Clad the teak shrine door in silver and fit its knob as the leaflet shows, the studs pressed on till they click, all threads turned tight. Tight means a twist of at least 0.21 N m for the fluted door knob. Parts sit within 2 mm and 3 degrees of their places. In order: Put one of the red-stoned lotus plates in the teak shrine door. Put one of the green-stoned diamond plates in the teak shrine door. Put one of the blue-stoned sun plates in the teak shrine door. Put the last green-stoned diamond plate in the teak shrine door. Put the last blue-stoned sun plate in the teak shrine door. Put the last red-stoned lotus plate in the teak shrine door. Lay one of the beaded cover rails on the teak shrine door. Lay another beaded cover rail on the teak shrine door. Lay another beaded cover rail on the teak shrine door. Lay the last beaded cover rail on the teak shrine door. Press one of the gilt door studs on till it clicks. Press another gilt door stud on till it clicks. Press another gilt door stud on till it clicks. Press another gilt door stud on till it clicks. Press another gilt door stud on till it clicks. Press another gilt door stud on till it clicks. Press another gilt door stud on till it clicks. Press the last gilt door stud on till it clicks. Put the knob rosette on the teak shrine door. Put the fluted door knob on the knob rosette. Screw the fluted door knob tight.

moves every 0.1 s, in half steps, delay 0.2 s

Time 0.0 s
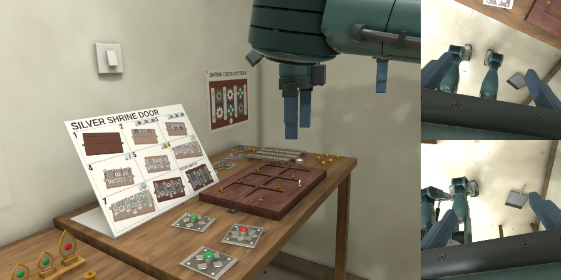C512 R608520451499600499547501588110e682481447 L537534392499600500547501588110e517491321

hold
B501499500
B504496498
B508491497
B512486495
B516482494
B520479493
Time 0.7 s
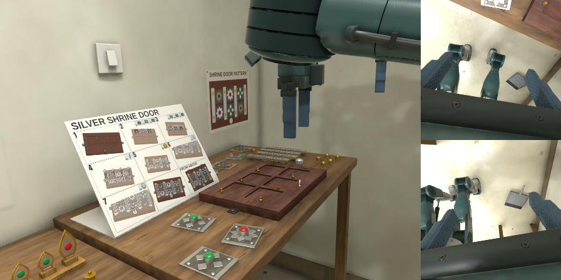C512 R608520454499600500547501588110e682481451 L537534396499600500548501588110e516491326

B523476492
B526472490
B528469489
B530467488
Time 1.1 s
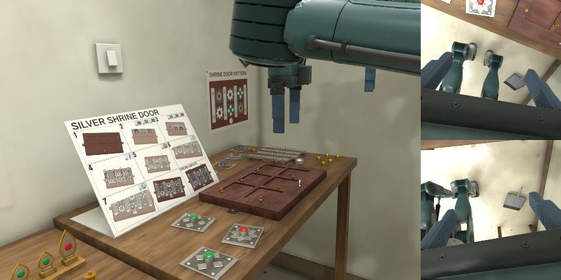C512 R607520468499600500550501587110e681481463 L535534411499600500550501587110e512491343

B532466488
B533464487
B534463487
B534463487
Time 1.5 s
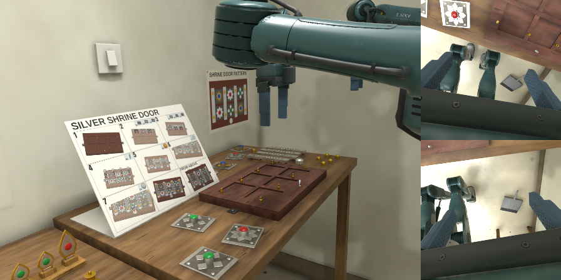C512 R607520488499600500553501585110e681481481 L533534434499600500553501585110e507491368

B534463487
B533464487
B532465488
B531466489
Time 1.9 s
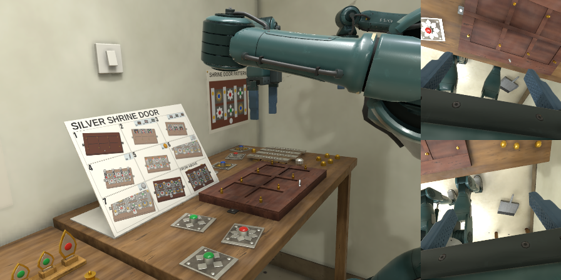C512 R608520510499600499556501583110e682481501 L532534459499600500556501583110e504491394

B529468489
B526471490
B523475491
B520479492
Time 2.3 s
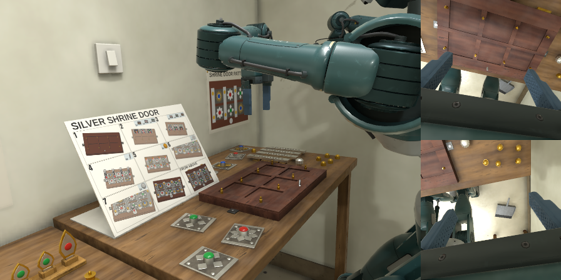C512 R609520528499600499559501581110e682481514 L531534480499600500559501581110e502491412

B517482493
B513486495
B509490497
B505494498
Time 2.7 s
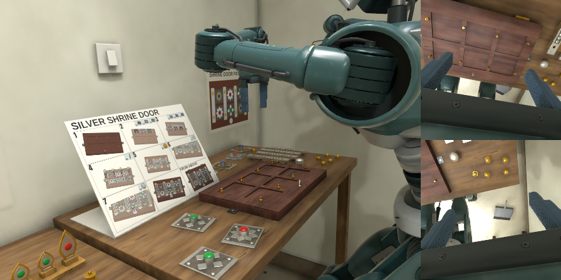C512 R611520542499600499561501579110e684481527 L532534496499600500561501579110e500491430

hold
hold
hold
hold
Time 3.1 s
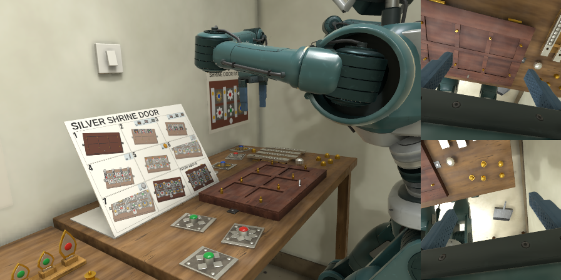C512 R612520545499600499561501579110e684481528 L532534499499600500561501579110e500491433

hold
hold
R499502502499502502500
R496506507497502505500
R493510512494504506500e503522510
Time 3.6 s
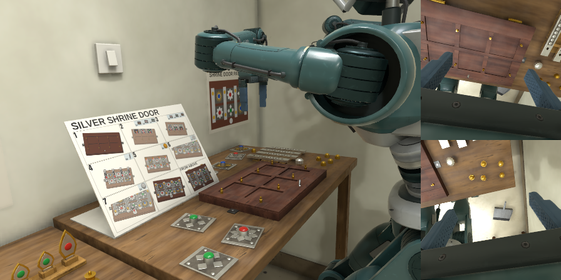C512 R612520545499600499561501579110e684481528 L532534499499600500561501579110e500491433

R491516517490506509500e499536517
R486522523489508512500e498546521
R478526525488510514500e495554525
R470532526486510515500e489556526
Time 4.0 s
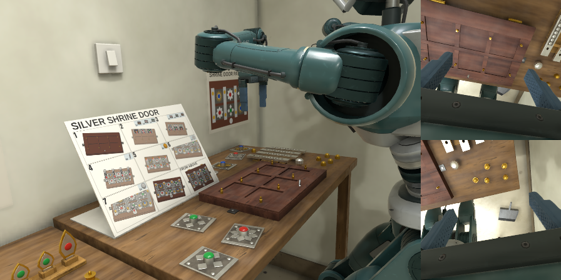C512 R610523548494600495564508577110e684485531 L532534499499600500561501579110e500491433

R463538528483508513500e478558532
R454542527483504513500e469560537
R442546524485502511500
R431546519485502507500e444558544
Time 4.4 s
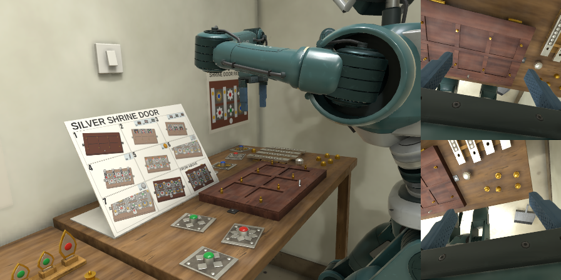C512 R603531555481597483567526569110e679501539 L532534499499600500561501579110e500491433

R422546513487500504500e433548541 Le500500500
R415542509492496500500e426532539
R411536504497494497500e417516538
R408530501500492494500e414504533
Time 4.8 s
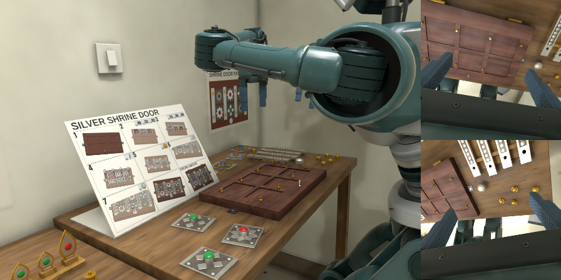C512 R589540558476593473566536566110e669510546 L532534499499600500561501579110e500491433

R412522500506492492500e412494527
R416518500512492490500e414484520
R425510502515492489500e417476515
R432504504517492488500e421468507 Le500500500
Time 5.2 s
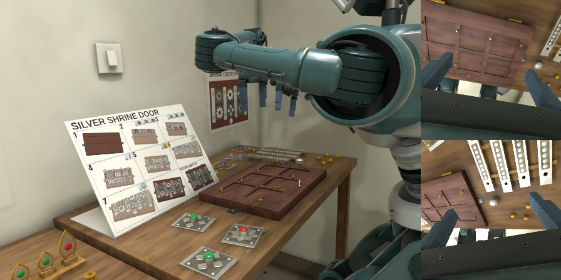C512 R570547559482594471564533570110e649512554 L532534499499600500561501579110e500491433

R442498507520494490500e432466502
R451492511522496491500e439460498
R460488512520498492500e448462495
R469486514519500492500e460468493
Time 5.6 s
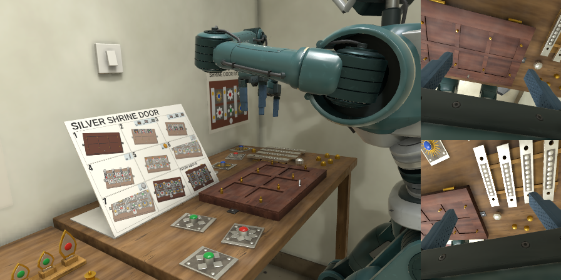C512 R553548560493599485562516577110e628503556 L532534499499600500561501579110e500491433

R476488511515500495500e467468493
R484490509511498496500
R492492507508500498500
R497496503504500499500
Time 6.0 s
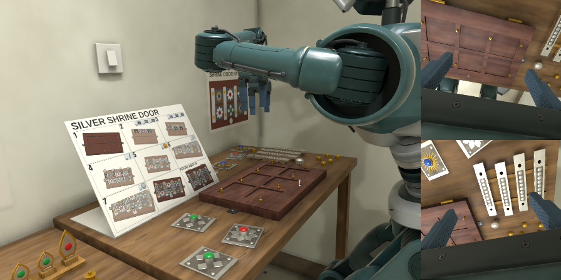C512 R547546563499600496562504579110e622497555 L532534499499600500561501579110e500491433

hold
hold
R489516504501500502460 L491508486500502500460
R476534510501500504460 L480518468500502500460
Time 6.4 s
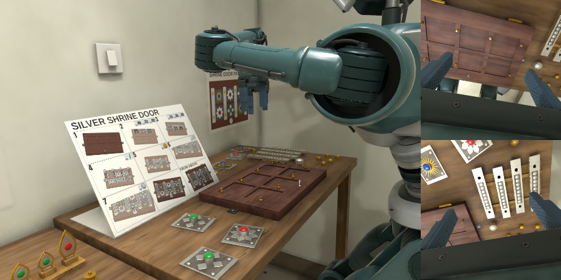C512 R546545564500600500561500579110e620496554 L532534499499600500561501579110e500491433

R459556517504502505460 L463532447500504500460
R446572523507502508460 L454542431500506500460
R438580523510500512460 L451544423499508498460
R437580526510500514460 L451544423499510498460
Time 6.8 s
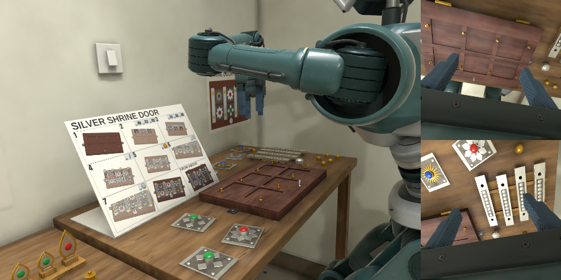C512 R539554567497600502562500579085e614501554 L526539490499600500563501577084e492495421

R439582525509502514466 L449544422500512500467
R444580523508502512500 L449546422498512501500
R459564517 L449546423498512501500
R478544509503500503500 L449544423500512500500
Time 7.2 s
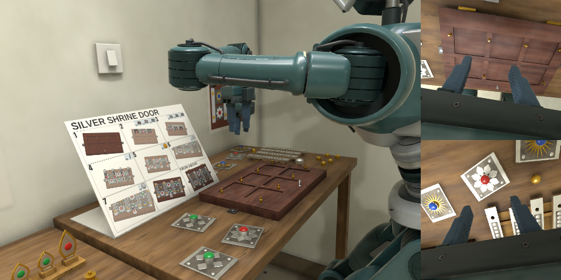C512 R527570572489599508562501578054e606508552 L516548475499600500569500573053e486500407

R491522505 L449544423500512500500
L451546423500512500500e504518409
R498500501501500502500 L449546423500510500500e510510411
L449544423500510500500e517514411
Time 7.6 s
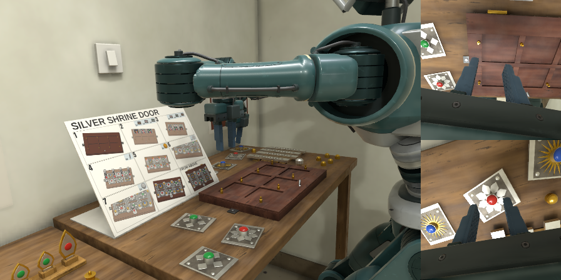C512 R522580574486598511563500578038e601513550 L504558458499600500575500566038e483507386

L449544423500510500500
L449544423500510500500
L449546423498508501500
L453546429498506501500
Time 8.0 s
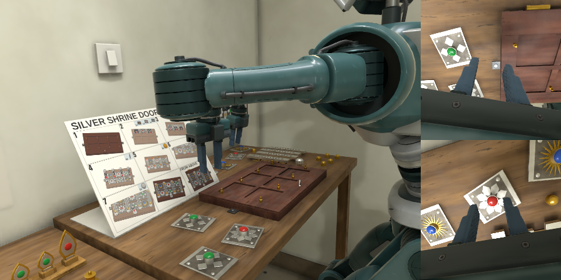C512 R521580574485598511563501578038e601513550 L492569439500600500581500559038e488511362

L465542448500504500500
L480532470
L490518488
L497506497
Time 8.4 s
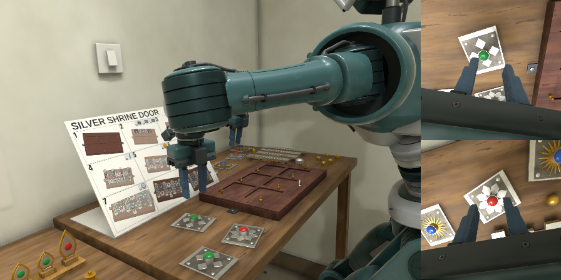C512 R521580574485598511563501578038e601513550 L483579425500600500584500555038e493513352

hold
hold
R502506499 L500500500500502500500
R501516498
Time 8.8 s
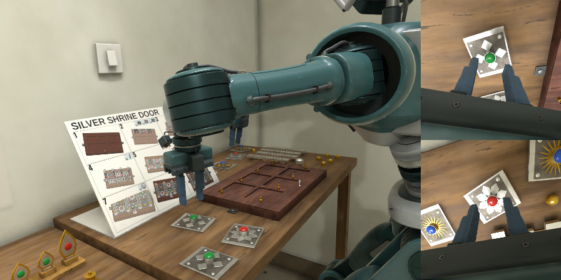C512 R521580574485598511563501578038e601513550 L482580424500600499584500555038e493513351

R503528497
R504536499
R502540499
R500538500
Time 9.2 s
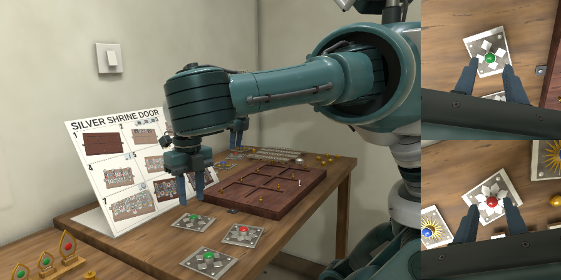C512 R522584574485598511563501578038e601514550 L482580424500600499584500554038e493513351

R500528500
R500516500
hold
hold
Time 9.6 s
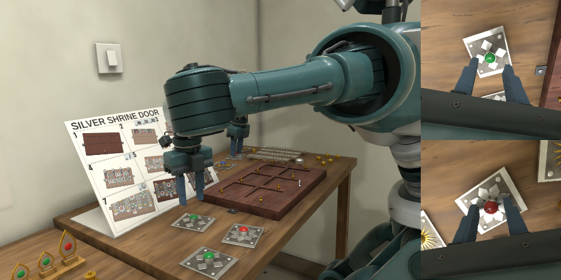C512 R522592574486598511563501578038e600518549 L482580424500600499584500554038e493513351

R500500500498502501463
hold
R500500500500500500500
hold
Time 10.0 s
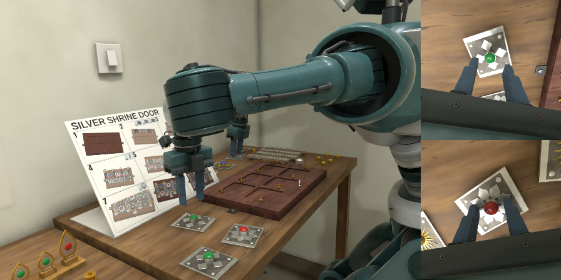C512 R522592574485598510563501577038e600518549 L482580424500600499584500554038e493513351

hold
hold
hold
hold
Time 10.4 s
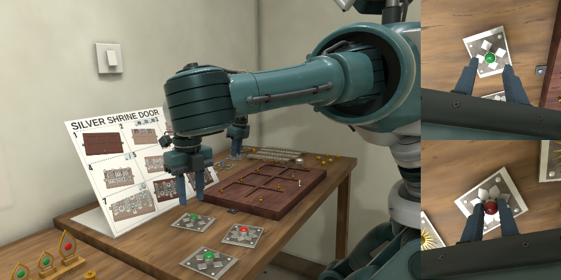C512 R522592574485598510563501577021e600518549 L482580424500600499584500554038e493513351

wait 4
R500498500
R500480500
R501456498
R502434480500502500500
R504424459500506500500
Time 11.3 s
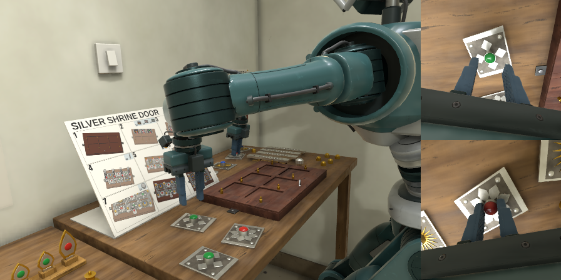C512 R522590574485598510563501577020e600518549 L482580424500600499584500554038e493513351

R508442431500508500500e518460511
R509472407499508498500 Le499498502
R510492397499510498500
R509498393500512500500
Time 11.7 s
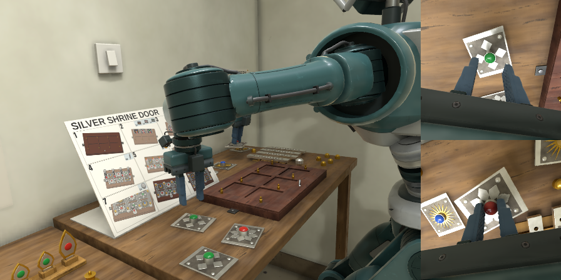C512 R523576562486598511567501575020e605508551 L482581424500600499584500554038e493513351

R509500393500512500500
R509500393498512501500
R510502395498512501500
R510500395500512500500
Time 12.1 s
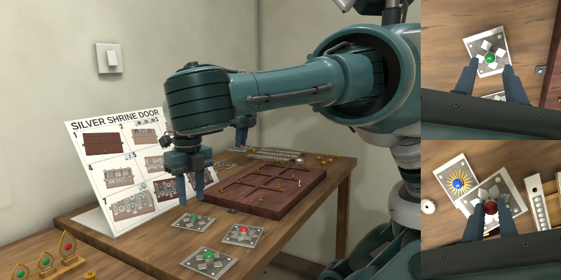C512 R525575541487598512572501569020e604507551 L482580424500600499584500554038e493513351

R510500395499512498500
R508500395499512498500
R510502395500512500500
R509500393498510501500
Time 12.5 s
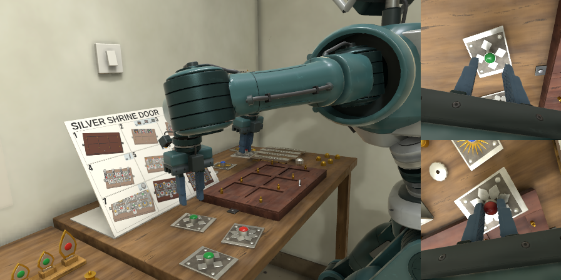C512 R527575514489599513579501561020e594507546 L482580424500600499584500554038e493513351

R508504395498510501500
R508510403500508500500
R507518433500504500500
R504524465
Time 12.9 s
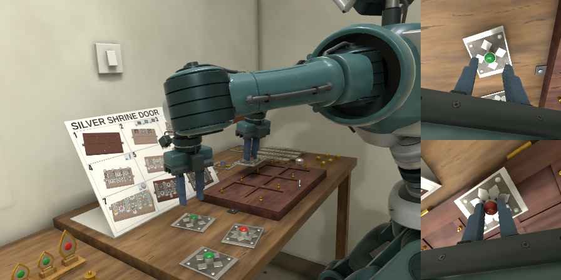C512 R528576493490599513583501555020e584508540 L482580424500600499584500554038e493513351

R500518487
hold
hold
hold
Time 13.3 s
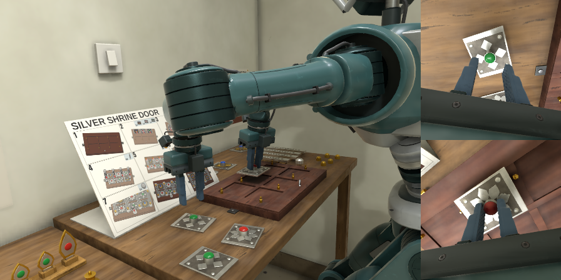C512 R529580483491599514584501554020e579511535 L482580424500600499584500554038e493513351

R502504499
R502510499
R504516499
R504520499498502501500
R502520499
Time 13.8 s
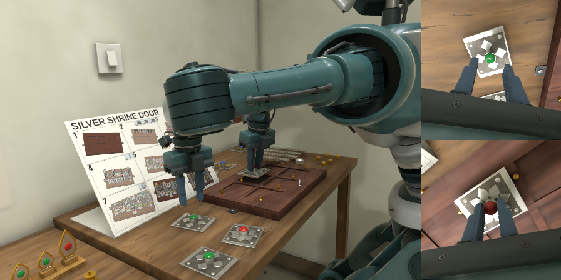C512 R530581483491599514584500554020e579512535 L482580424500600499584500554038e493513351

R502520499
R500516500
R500510500
hold
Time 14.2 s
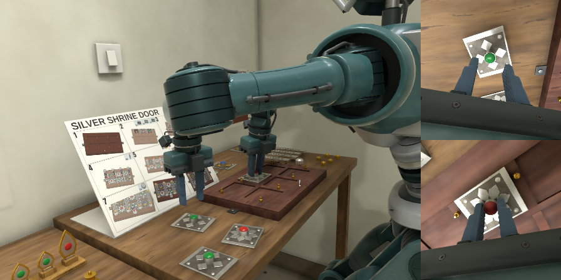C512 R530586483491599513585501553020e579515535 L482580424500600499584500554038e493513351

hold
R500504500500500500513 L500506500
L501514498
L503526495
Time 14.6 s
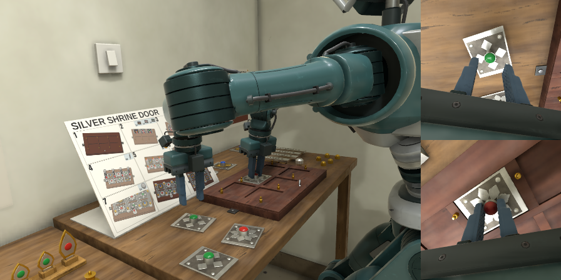C512 R530586483491599513585501553020e579515535 L482581424500600499584500554038e493513351

L501536496501500502500
L499540498
R500496500 L500538500
R500478500 L502528499
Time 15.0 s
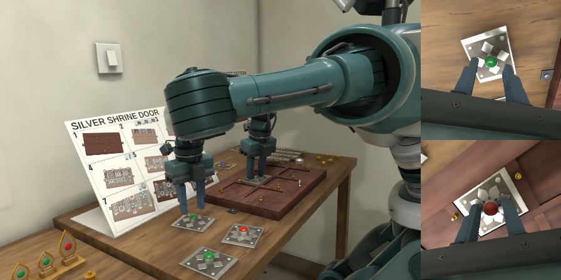C512 R530587483491599513585501553033e579515535 L482588424499600500584501554038e493515351

R500462506500500500505 L500516500500500500462
R501458531
R502462560502500501500 L500502500
R502478587
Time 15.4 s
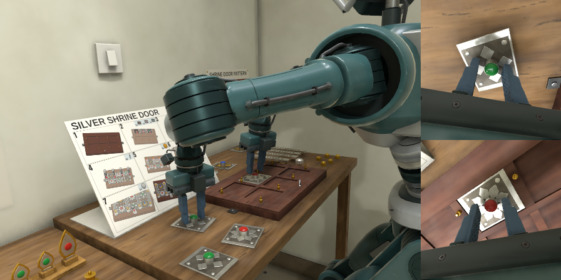C512 R530581484491599513585501553038e579513536 L482592423500600499584501554031e493516352

R502492604502500501500
R502498608502500501500
R500500611505500503500 L501498502
R500500611505500503500 L501482502
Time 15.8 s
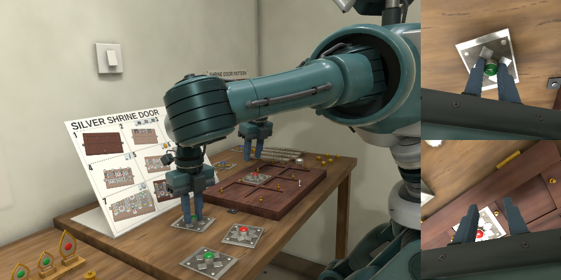C512 R531577508489598515585501553038e594508546 L482592423500600500584501554021e493516352

R500500609505500503500e551490522 L501460504500498500500e501494498
R500498609505500503500 L510436512498492501500e497482503
R502498608505500503500 L523426527500484500500e490474516
R502500610505500503500 L538442549500476500500e480484537
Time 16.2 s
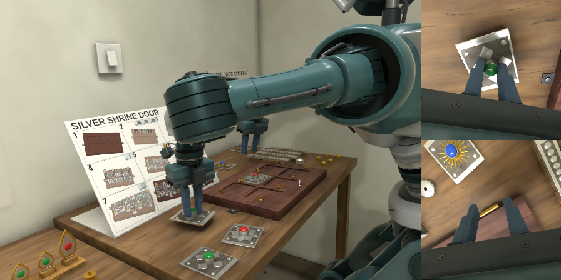C512 R531577529487597518584501554038e603507551 L483586424499600499583501555021e493515352

R502500608506500505500 L551468566498470499500
R500498609506500505500 L556486575499468498500
R500500609505500503500 L556496575500466500500
R500500609505500503500 L553500572500466500500
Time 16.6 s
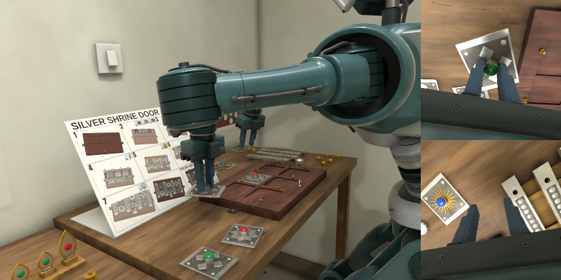C512 R531577557484596522584502554038e613507554 L494575438499600499568501573021e487513364

R500500609505500503500 L550500566500466500500
R502498608505500503500 L549500564500464500500
R501498606505500503500 L548500563502464499500
R499500605505500503500 L548500563502466499500
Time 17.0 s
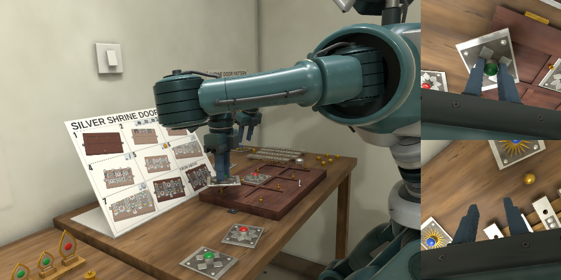C512 R532577579482595525584501554038e614508554 L504575452499600499550502587021e484514378

R499504601503500503500 L546500561500466500500
R500510575 L546500561500464500500
R499516544 L546500563500464500500
R497512518 L546498563502466499500
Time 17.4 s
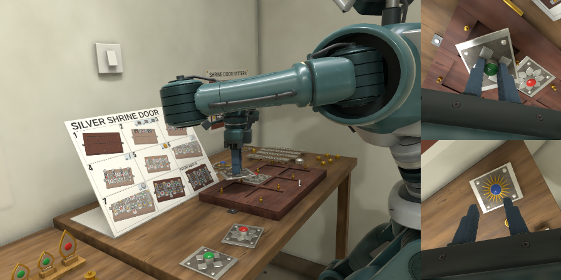C512 R533578601481594528584501554038e610511553 L515575466499600499525501597021e484517395

L549498564502466501500
L552500568501466502500
L553500572500466500500
R501500502 L556500575502466499500
